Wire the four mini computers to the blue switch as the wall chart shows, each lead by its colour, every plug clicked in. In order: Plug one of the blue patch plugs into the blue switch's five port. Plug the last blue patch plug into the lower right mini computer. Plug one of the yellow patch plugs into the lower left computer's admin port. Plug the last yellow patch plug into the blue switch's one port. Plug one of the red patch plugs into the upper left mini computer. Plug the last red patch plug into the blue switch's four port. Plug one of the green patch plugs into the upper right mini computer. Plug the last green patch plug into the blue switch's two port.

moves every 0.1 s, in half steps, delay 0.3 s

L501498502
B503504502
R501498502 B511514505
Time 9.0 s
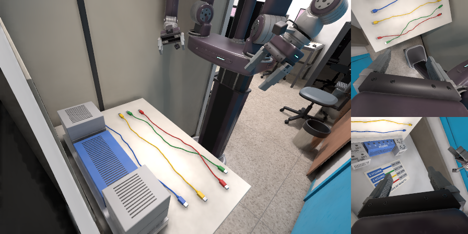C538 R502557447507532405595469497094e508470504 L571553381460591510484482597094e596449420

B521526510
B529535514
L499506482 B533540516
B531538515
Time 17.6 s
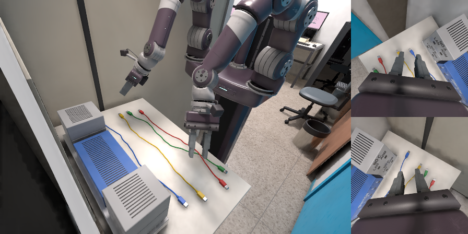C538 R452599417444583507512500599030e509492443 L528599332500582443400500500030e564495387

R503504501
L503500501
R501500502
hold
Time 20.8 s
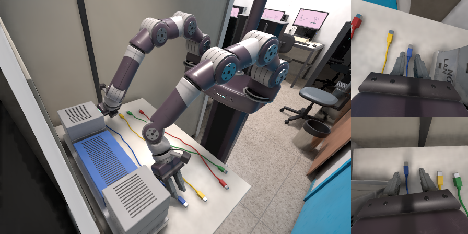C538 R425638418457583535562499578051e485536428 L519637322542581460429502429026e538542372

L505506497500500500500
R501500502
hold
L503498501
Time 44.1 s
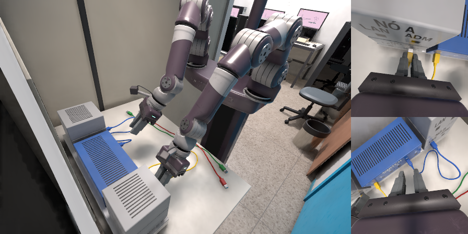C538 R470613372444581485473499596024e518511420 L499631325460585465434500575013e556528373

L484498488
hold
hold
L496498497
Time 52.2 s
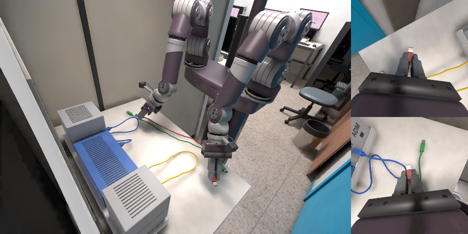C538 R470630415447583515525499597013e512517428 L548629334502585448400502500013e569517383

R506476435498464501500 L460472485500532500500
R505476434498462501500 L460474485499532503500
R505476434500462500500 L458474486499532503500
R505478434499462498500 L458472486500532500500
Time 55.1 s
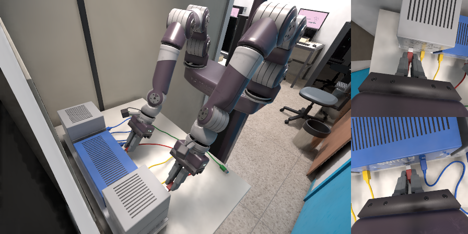C538 R466631364459584465434499575013e509526420 L510615317462586466434501575013e563512370

R489500492 L491498491501502502500
R488500490 L488498490
R488500490 L488498490
R485500490 L485498490
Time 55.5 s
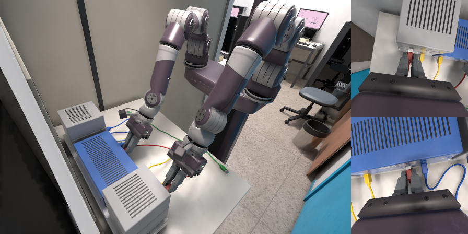C538 R465631362459584465434499575013e508526418 L508615316462586465433501575013e561512367

R484500486 L484498486
L484498488
L489498492
R494500497 L495498498
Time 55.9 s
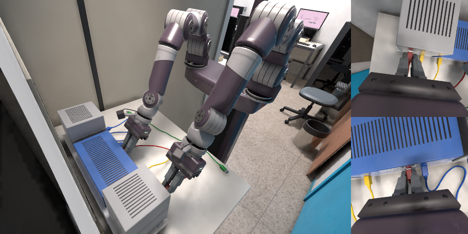C538 R463631361459584465434499575013e506527417 L507615315462586467434500575013e559512366

R498500501 L499498503
R502500504 L503498505498500501500
R503500505 L504498507
R503500505 L504498507
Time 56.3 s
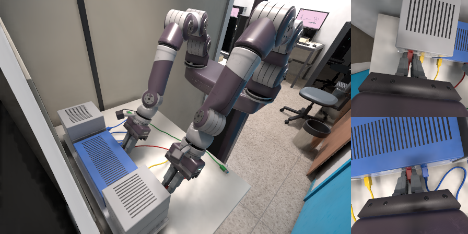C538 R463631361459584465434499575013e506527417 L506615314461586466434500575013e559512365

hold
hold
L502496504500500500500
hold
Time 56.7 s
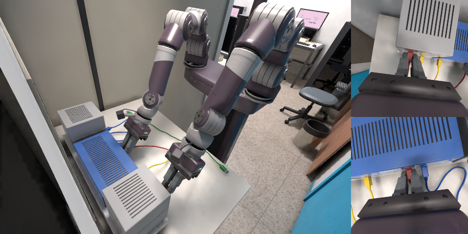C538 R463631361459584464434499575013e507526418 L506615314461585465434500575013e560512367

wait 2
R503498505500500500515 L502496504500500500514
R504498507500500500511 L502496504500500500511
hold
R502498504 L502500504
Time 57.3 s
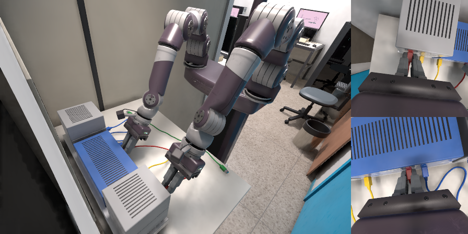C538 R463631361458584464434499575013e507527418 L506615314461585465434500575013e560512367

R502494504 L505496504
R506480508 L510480510
R510468519500506500500 L519470519500496500500
R513466536500514500505 L528472528500486500505
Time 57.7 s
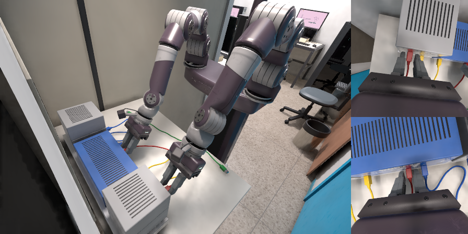C538 R464631361458584464434499575024e507526418 L507614314461585466434500575024e560512367

R513474550500522500500 L539484536500478500500
R508488562502530499496 L546502544500470500500
R504500568502536499500 L549514546499464498497
R504504571500540500500 L552520547499462498500
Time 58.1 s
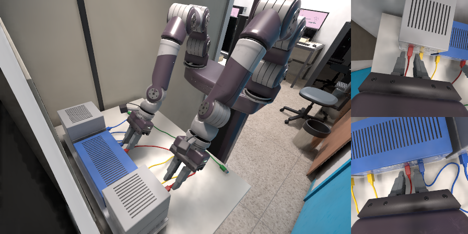C538 R466626365457584466437499578030e510521420 L510610318463585464431500572024e563507370

R505504572500540500500 L553522549500462500500
R505504574502540499500 L554522551500460500500
R504502572502540499500 L554520551499460498500
R497504572502540499500 L554520551499462498500
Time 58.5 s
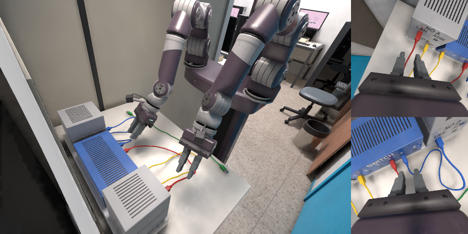C538 R467625378450584477458500591026e513517424 L521612326473585455415501553026e565505378

R490504571500540500500 L554520551499462498500
R486504571500540500500 L554520551500460500500
R484504572502540499500 L554522551500460500500
R483504570502540499500 L556522550499460498500
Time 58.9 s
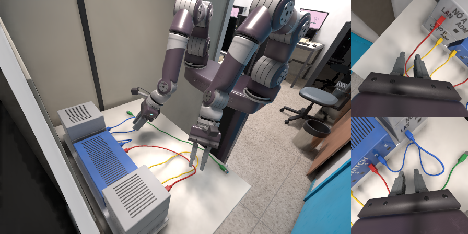C538 R468625393446584492486500599026e514515426 L532616337486585449404501527026e565505384

R483504570502540499500 L554520551499462498500
R485504569502538499500 L555520552502462499500
R485502569501538502500e486500503 L555520552502460499500e492514520
R485502569501538502500e475500509 L555522552500460500500e496518522
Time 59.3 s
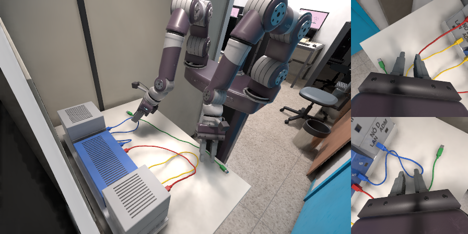C538 R465626408447584508515500599026e511515428 L543620347502584446400501498026e564507389

R486504564500536500500e475502513 L550518548500464500500e497516520
R490502553502530499500 L542514541502470499500e493510513
R493500538502522499500 L529510530502478499500e493508508
R496500518 L515506515
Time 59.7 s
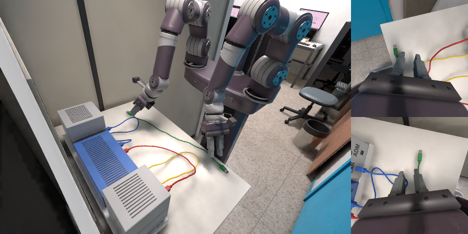C538 R462627422451584523542500591026e506514430 L555625357516584449405500470026e563510394

L507502505
hold
hold
hold
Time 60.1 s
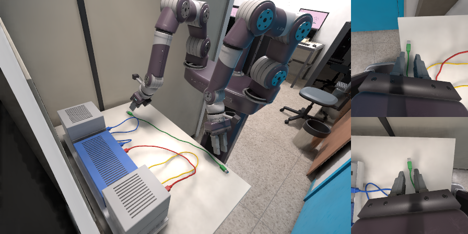C538 R460628430456585531556499583026e502515432 L561627363525584452410501455026e562511396

hold
L500500500
hold
hold
R494512506500502500500 L506512494500496500500
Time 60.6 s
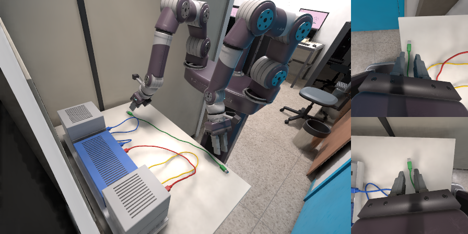C538 R460628430456584531556499583026e502515432 L561627363525584452411501455026e562511396

R486528512500504500500 L510528485500490500500
R479540516500506500500 L513540477500488500500
R477546517498506501500 L515544474498486501500
R481540515 L517540477498490501500
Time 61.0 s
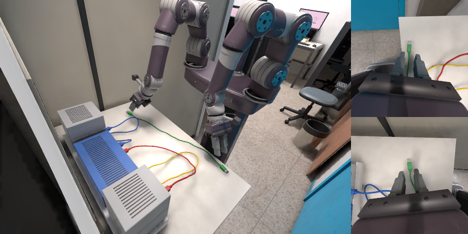C538 R459630431456584531557499582026e502516432 L562629362526584453412501453026e561512395

R484530513 L514532484500494500500
R490520510 L510522490
R495512507 L506512494
R497506504 L503504496498500501500
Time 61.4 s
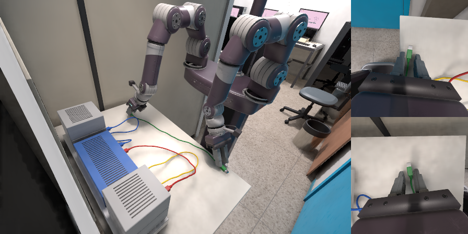C538 R454639434458585532559499580026e496524432 L565639357530584455416501446026e559521389

hold
R503498501500502500500
hold
R501498502500500500474 L501500502500500500474
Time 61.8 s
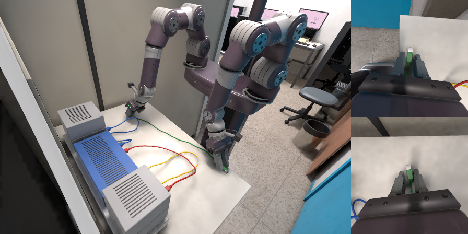C538 R453642435457585532559499581026e494527432 L566641355531584456416501445026e559525387

hold
hold
hold
hold
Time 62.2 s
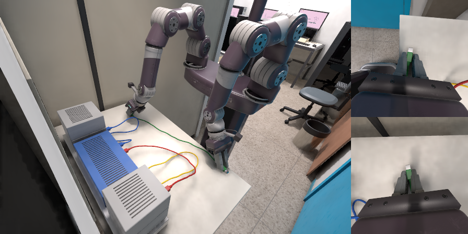C538 R453642435458585532560499580014e494527432 L566641356531584456417501445013e559525387

hold
R502488499 L498488501500502500500
R503478496501496502500 L492476502500504500500
R502472490501490502500 L476468501500510500500
R500470484500482500500 L459464499500518500500
R497470477500474500500 L442464497500528500500
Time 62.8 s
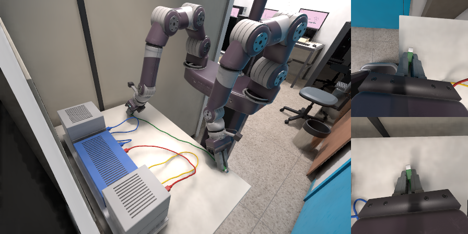C538 R453640435457585532559499580013e494527432 L565640356530584455416501446013e559524388

R493472470500468500500 L429466495500534500500
R495474469500466500500 L422468494500538500500
R494476467500464500500 L420466495500538500500
R495476469500464500500 L420466495499538503500
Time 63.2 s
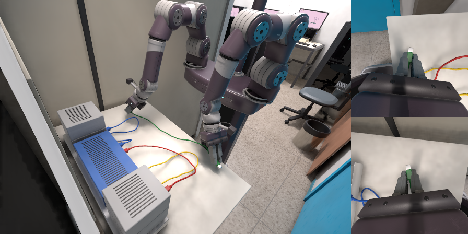C538 R453635432453584527549499587013e497521433 L557633355524584452410501457013e559518391

R495474469500464500500 L423466496499536503500
R497474468500464500500 L423466496500538500500
R497476468500464500500 L423468496500538500500
R497476468497464499500 L421468497501536502500
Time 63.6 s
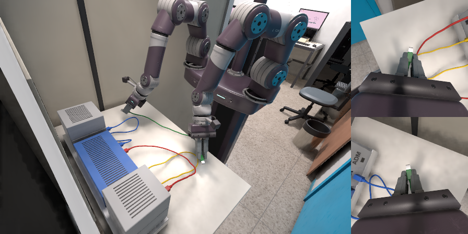C538 R451629424448584512521499598013e500517435 L538626354508584447401501487013e557513393

R497474468497464499500 L421466497501536502500
R497474468500466500500 L422466498501538502500
R497474468500466500500 L424466497499538503500
R497474468500464500500 L426474496498538501500
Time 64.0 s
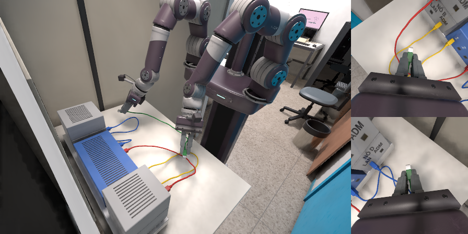C538 R449624416447585497494499600013e501513439 L520619353493585447401502515013e556510394

R497476470500464500500 L429488499500536500500
R498476467498464501500 L439514501501536502500
R498476467498464501500 L448538500501538502500
R497480465500466500500 L455558501501538502500
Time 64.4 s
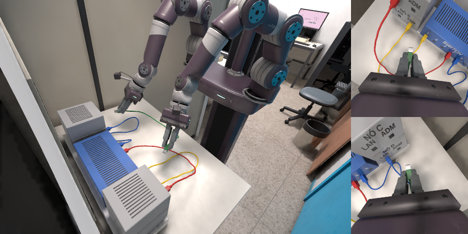C538 R448619409449585484468499595013e502510442 L504613353479584451409502542013e554507394

R499486464499466498500 L461564503501536502500
R499492469499470498500 L470558503501530502500
R499494478500478500500 L479542502501524502500
R501496488498488501500 L490524503
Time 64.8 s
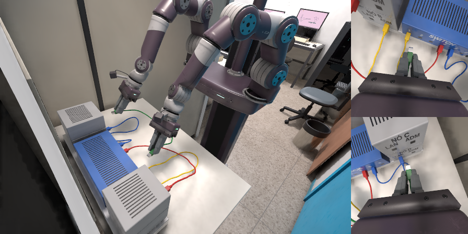C538 R447616402455585472445499583013e503509445 L492623353467585459424502565013e549515390

R503498496498496501500 L501508502501504502500
hold
hold
R501498502
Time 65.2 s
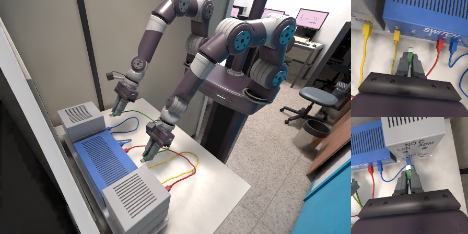C538 R447615398460585465434499575013e503511446 L488631353461585464434501575013e547524388

hold
hold
R503496501
hold
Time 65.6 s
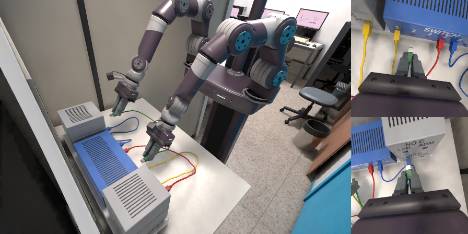C538 R447615398460585465434499575013e503512447 L488631353461585464434501575013e548525388

hold
R500498500
hold
R495498496 L495498496
R488500486 L485498485e493508490
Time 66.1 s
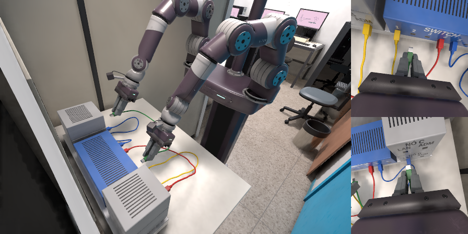C538 R447615398460585465434499575013e503511447 L488631353461585464434501575013e548525388

R481500481 L478498480
R480498479 L477498478
R482498483 L482498483498500501500
R485496485 L485496485
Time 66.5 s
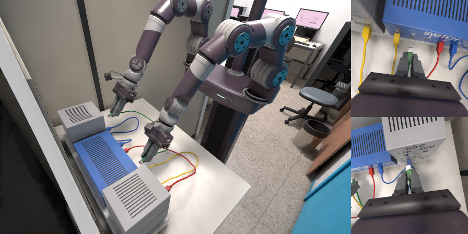C538 R445615396460585465434499575013e501511445 L486631351461585464434501575013e547525387

R490496490 L489496488
R494496492 L491498491
R494498492 L492498493
R491498491 L492498493
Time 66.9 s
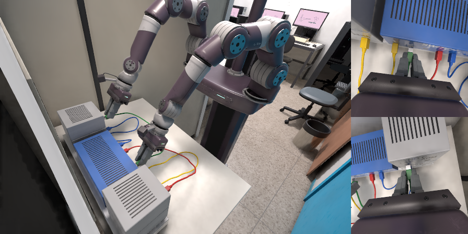C538 R441615392460585465434499575013e497511441 L482631347461585464434501575013e543526385

R488496490 L490498490
R487496489 L487498489
R487498489 L487498489
R484498486 L486498487
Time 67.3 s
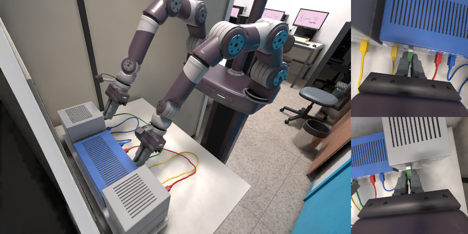C538 R439615391460585465434499575013e495511439 L480631346461585464434501575013e542527383

R484498486 L486498487
L487498489
R493498495 L492498493
R497498499 L497498499
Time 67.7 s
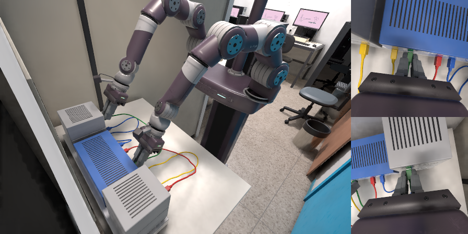C538 R438615390461585466434500575013e493511437 L479631345461585465434501575013e540527382

R501498502 L501498502
R505498504 L505498504
R505496504 L505498504
hold
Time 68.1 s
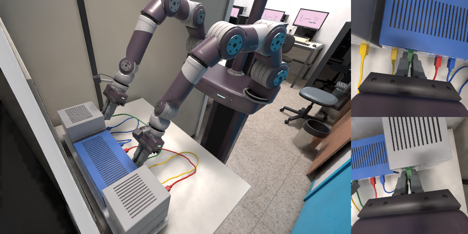C538 R438615390460585465434500575013e493511438 L479631345461585464434501575013e540527382

hold
R505496504500500500515 L505498504500500500515
R505496504500500500511 L505498504500500500511
hold
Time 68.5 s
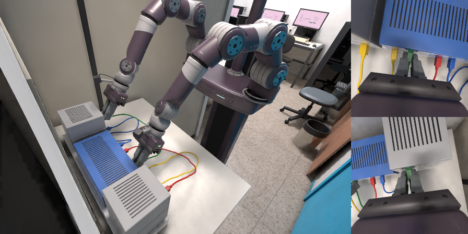C538 R438615390460585465434499575013e495512439 L479631345461584464434501575013e541527383

hold
R503496501 L505492502
R505486504 L510474506
R512472510500502500500 L521452509500498500516
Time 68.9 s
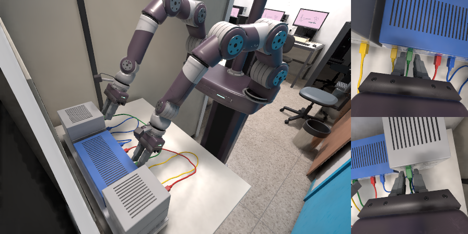C538 R439615390460585465434499575024e495511439 L479630345461584464434501575024e541527383

R522462516498504501500 L533430512498494501500
R534458518499508503516 L547420507499490503500
R545456521499512503500 L561418499499486503500
R553460519499516503500 L573422488498484501500
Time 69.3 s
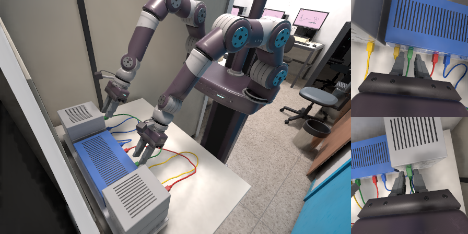C538 R440611391459585466435499576024e496508440 L482624347461584463433501574040e544522384

R557464517497520504500 L581426482498482501500
R555470514499518503500 L578438481498484501500
R547476511498514501500 L566452483497486499500
R529486507500510500500 L544468488497490499500
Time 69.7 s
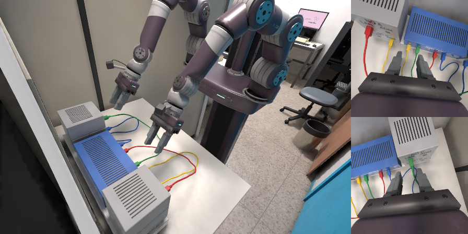C538 R448603394455583468441499581040e503499442 L493608346462583459427500568040e555507388

R514494504500504500500 L520486496
L506496499
R501500502
hold
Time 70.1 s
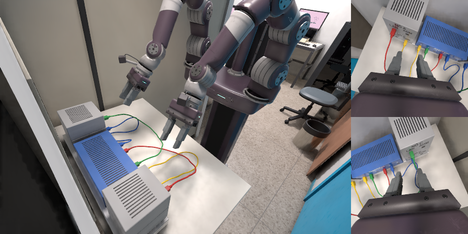C538 R457597396450582472450499587040e511493444 L506598343465582454421500561040e566497390

hold
hold
hold
hold
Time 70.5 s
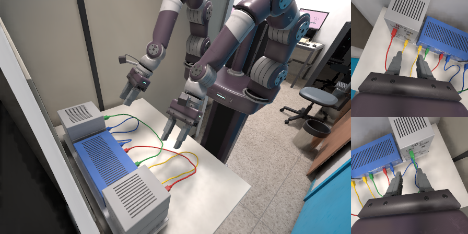C538 R458598396450582472450499587040e511493444 L507597342466582454420501560040e566497390

hold
L503498501
hold
hold
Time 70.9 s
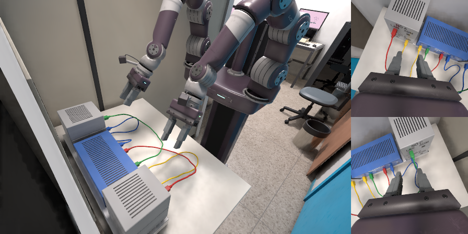C538 R458598396450582472450499587040e511493444 L507597342466582454420501560040e566497390

hold
hold
hold
hold
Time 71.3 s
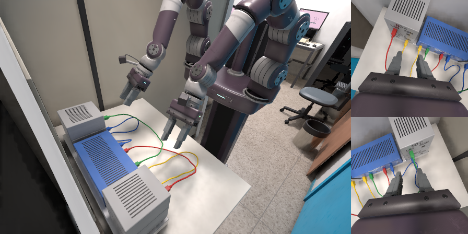C538 R458598396450582472450499587040e511493444 L507597342466582454420501560040e566497390

done
